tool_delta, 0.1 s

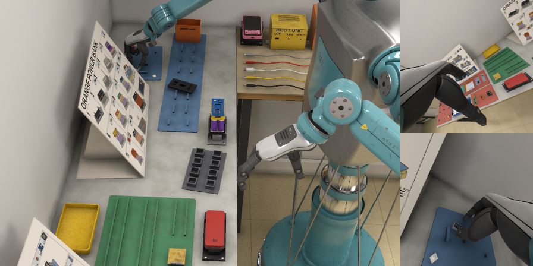R -209 1138 1624, 0 100 0, -91 0 41, 12, tips 15 28 124, 15 66 125, 7 43 74. L 150 817 770, 0 100 0, 99 0 16, 96, tips 15 12 123, 21 -106 124, 4 -106 125. Base. Camera 1997, 1 67 74, 100 -1 0

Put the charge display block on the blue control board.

R500500513500500493501t500500500i499500500m500500499 L500500500500500500500 B500500500
